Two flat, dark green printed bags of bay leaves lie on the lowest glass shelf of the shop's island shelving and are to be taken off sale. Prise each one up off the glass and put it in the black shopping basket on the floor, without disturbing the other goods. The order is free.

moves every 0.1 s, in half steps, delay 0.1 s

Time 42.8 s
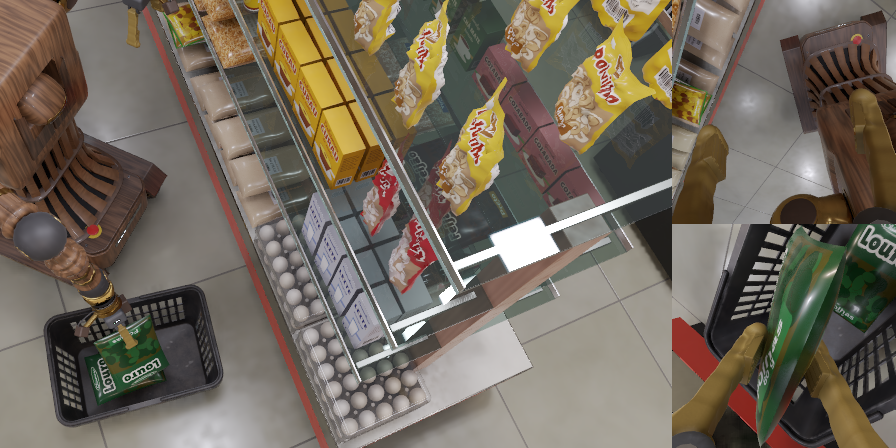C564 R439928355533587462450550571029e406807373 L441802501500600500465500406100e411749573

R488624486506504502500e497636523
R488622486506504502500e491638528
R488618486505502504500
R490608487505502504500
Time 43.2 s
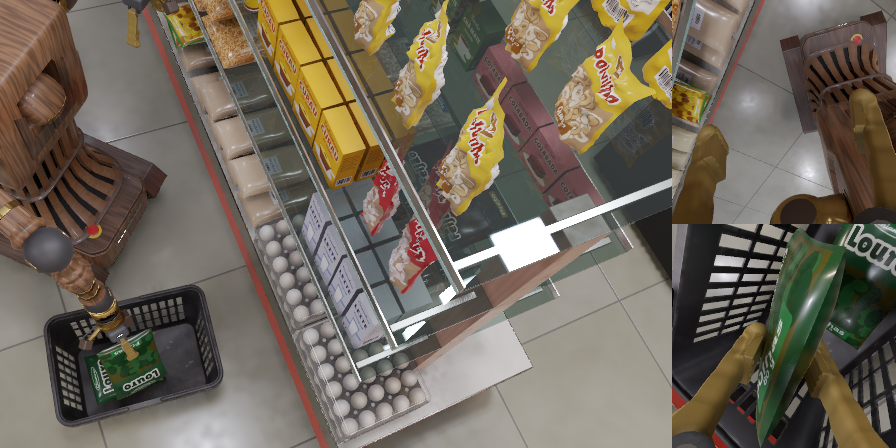C564 R437951352530589465451546574029e405827374 L441802501500600500465500406100e411749573

R490590490503502502500
R489570491503502502500
R488556493
R488546496502502501500
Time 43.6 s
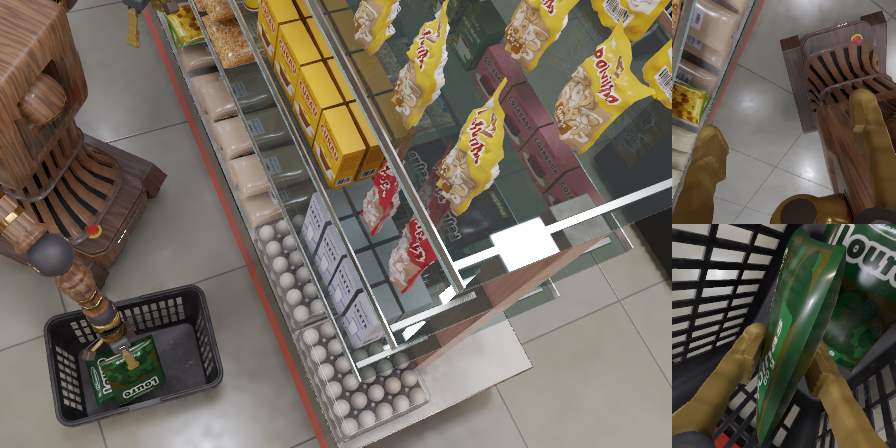C564 R436968350528590466451543576029e401844379 L441802501500600500465500406100e411749573

R490530500
hold
hold
hold
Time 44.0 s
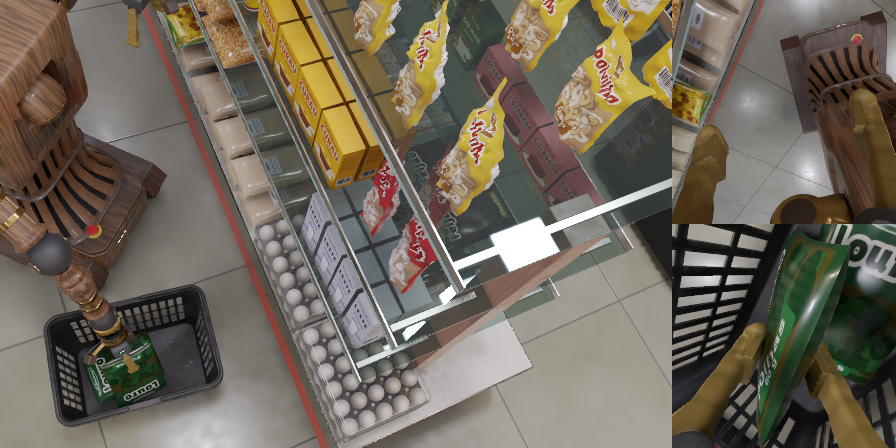C564 R436974349527590467452543576028e399852382 L441802501500600500465500406100e411749573

hold
hold
R490496500500500500540
R490496500500500500540
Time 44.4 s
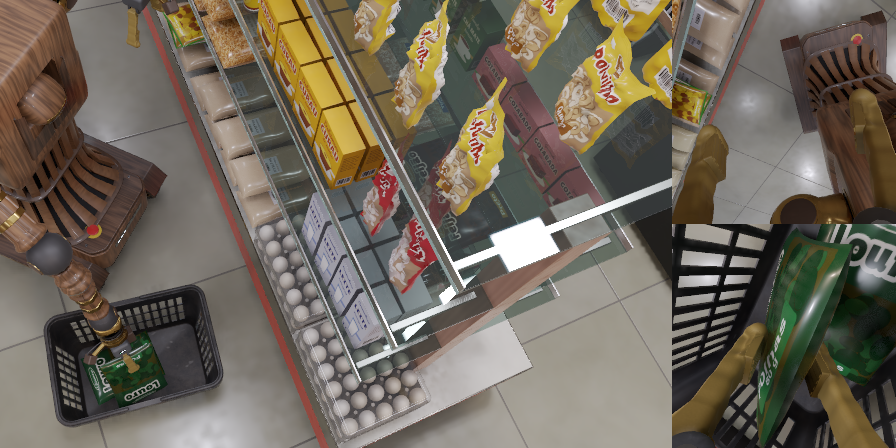C564 R436974349527590467452543576028e399852382 L441802501500600500465500406100e411749573

R491496498500500500540
R491494498499500502526
hold
hold
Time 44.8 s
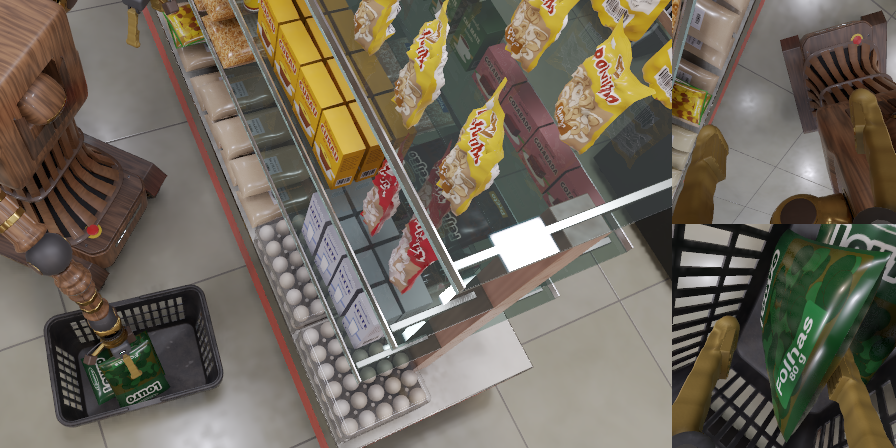C564 R436975349527590467451542576071e399853382 L441802501500600500465500406100e411749573

R489484501
R485464506
R482442514
R478420521501500498500
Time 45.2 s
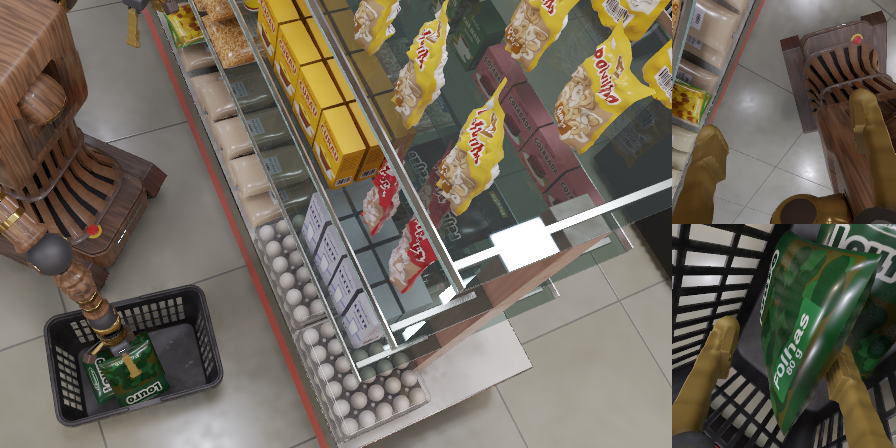C564 R435972350527590467451543576071e399851381 L441802501500600500465500406100e411749573

R480410525
R483408522
R492402519498498499500
R502394514495498496500
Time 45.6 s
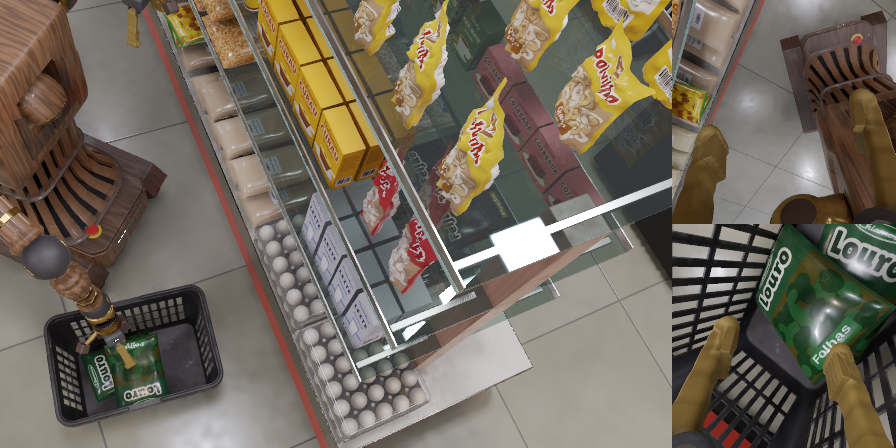C564 R433959353528590467452543576071e402835374 L441802501500600500465500406100e411749573

R510380510492496497500
R514372508492496497500e521390509
R515368507492494497500e519388518 Le516498487
R518368506491494495500
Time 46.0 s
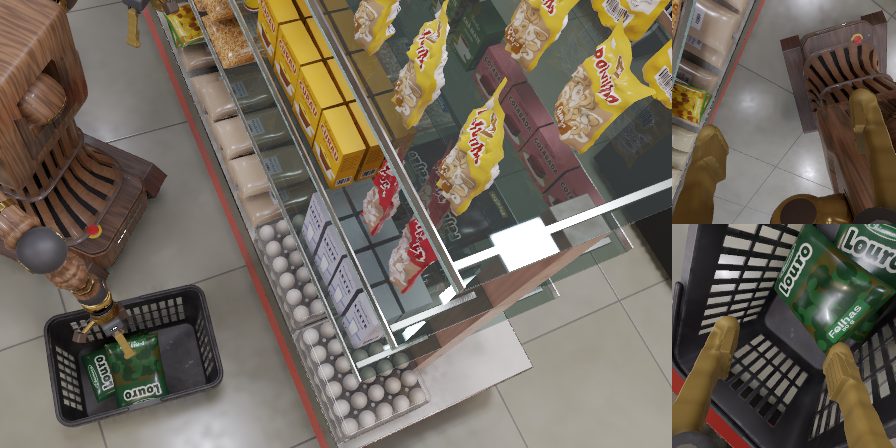C564 R435942355530589465451546574071e404818371 L441802501500600500465500406100e411749573

R516378505
R513396506494496495500
R508424503
hold
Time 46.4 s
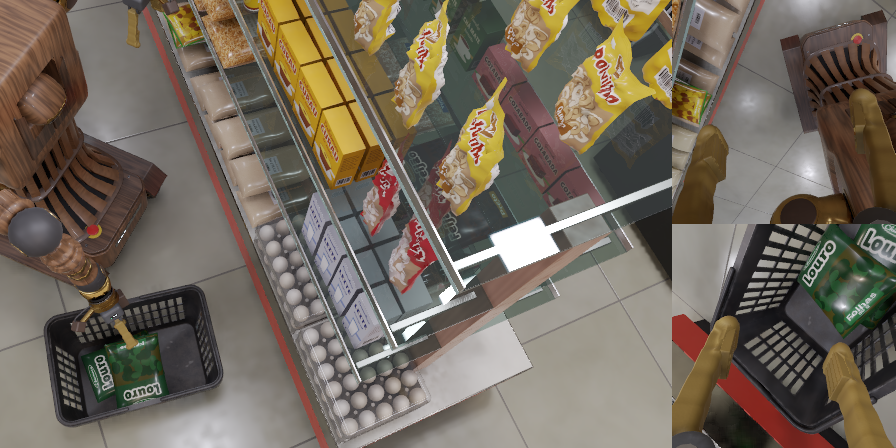C564 R438921357534586463450550571071e405800373 L441803501500600500465500406100e411749572

R500480500497500500500
hold
hold
hold
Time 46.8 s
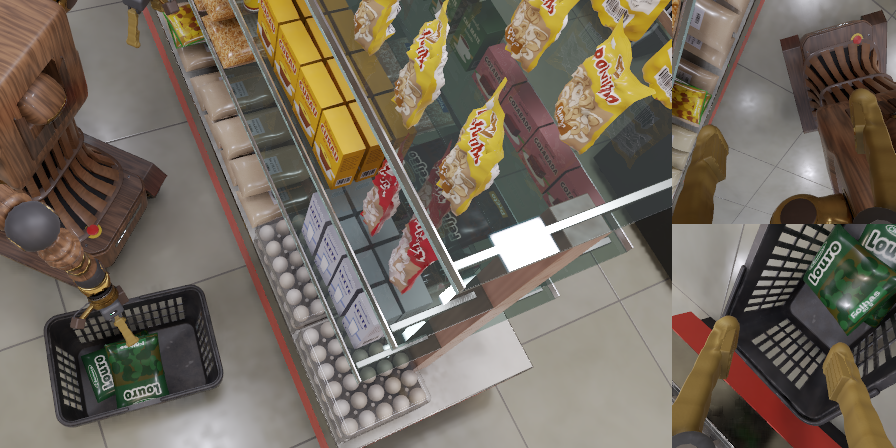C564 R438917357534586462450551570071e404795374 L441803501500600500465500406100e411749573

hold
hold
hold
hold
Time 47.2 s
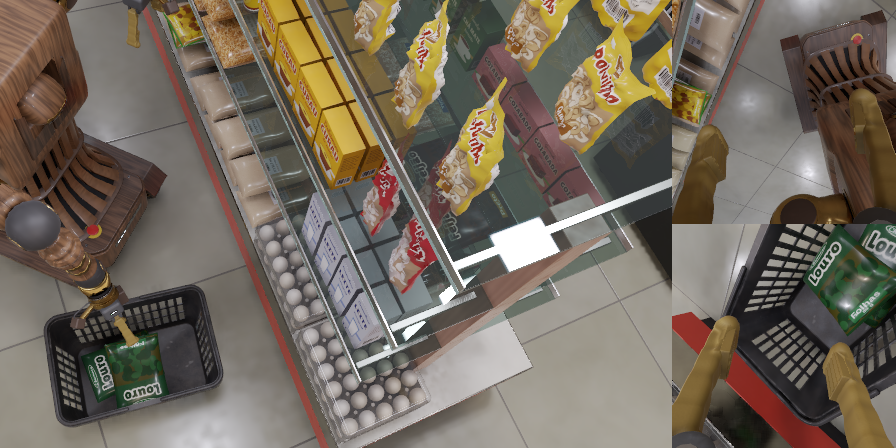C564 R438917357534586462450551570071e404795374 L441803501500600500465500406100e411749573

hold
hold
hold
hold
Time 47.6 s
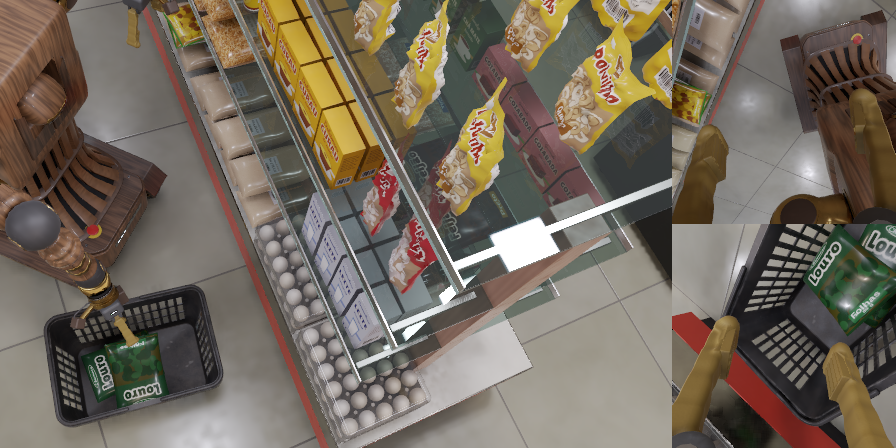C564 R438917357534586462450551570071e404795374 L441803501500600500465500406100e411749573

done
